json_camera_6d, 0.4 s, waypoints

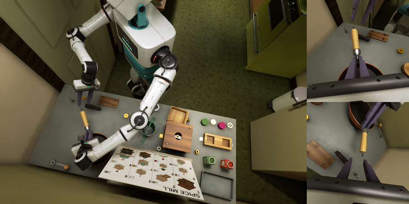R -417 4 947, -39 68 62, -73 17 -66, 44. L -380 184 934, -28 -31 91, 93 -33 18, 11. Base. Camera 1866, 5 -37 -93
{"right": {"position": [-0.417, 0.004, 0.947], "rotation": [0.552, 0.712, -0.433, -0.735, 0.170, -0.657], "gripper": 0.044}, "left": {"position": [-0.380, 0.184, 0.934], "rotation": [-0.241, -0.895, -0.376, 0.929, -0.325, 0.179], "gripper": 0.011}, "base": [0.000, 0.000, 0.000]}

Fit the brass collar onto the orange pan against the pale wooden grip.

{"right": {"position": [-0.465, -0.039, 1.017], "rotation": [0.291, 0.865, -0.409, -0.944, 0.192, -0.267], "gripper": 0.044}, "left": {"position": [-0.380, 0.183, 0.932], "rotation": [-0.239, -0.892, -0.383, 0.928, -0.326, 0.179], "gripper": 0.000}, "base": [0.000, 0.000, 0.000]}
